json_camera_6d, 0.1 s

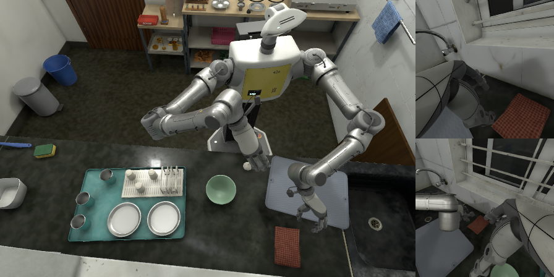R 191 45 813, 45 31 83, 21 87 -44, 104, tips 9 -10 133, 25 112 135, 7 113 135, -11 113 131. L 415 356 938, -12 81 57, -78 -43 46, 47, tips 13 -19 134, 25 -83 135, 6 -83 135, -11 -83 131. Base. Camera 1137, -1 -52 -86
{"right": {"position": [0.191, 0.045, 0.813], "rotation": [0.866, -0.376, -0.330, 0.209, 0.871, -0.443], "gripper": 0.104, "thumb": [0.009, -0.010, 0.133], "index": [0.025, 0.112, 0.135], "middle": [0.007, 0.113, 0.135], "ring": [-0.011, 0.113, 0.131]}, "left": {"position": [0.415, 0.356, 0.938], "rotation": [-0.619, 0.388, -0.683, -0.777, -0.432, 0.459], "gripper": 0.047, "thumb": [0.013, -0.019, 0.134], "index": [0.025, -0.083, 0.135], "middle": [0.006, -0.083, 0.135], "ring": [-0.011, -0.083, 0.131]}, "base": [0.000, 0.000, 0.000]}

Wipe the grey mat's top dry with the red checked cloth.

{"right": {"position": [0.192, 0.045, 0.813], "rotation": [0.866, -0.376, -0.331, 0.210, 0.872, -0.443], "gripper": 0.104, "thumb": [0.009, -0.010, 0.133], "index": [0.025, 0.112, 0.135], "middle": [0.007, 0.113, 0.135], "ring": [-0.011, 0.113, 0.131]}, "left": {"position": [0.381, 0.395, 0.946], "rotation": [-0.661, 0.395, -0.638, -0.738, -0.497, 0.456], "gripper": 0.048, "thumb": [0.013, -0.019, 0.134], "index": [0.025, -0.083, 0.135], "middle": [0.006, -0.083, 0.135], "ring": [-0.011, -0.084, 0.131]}, "base": [0.000, 0.000, 0.000]}
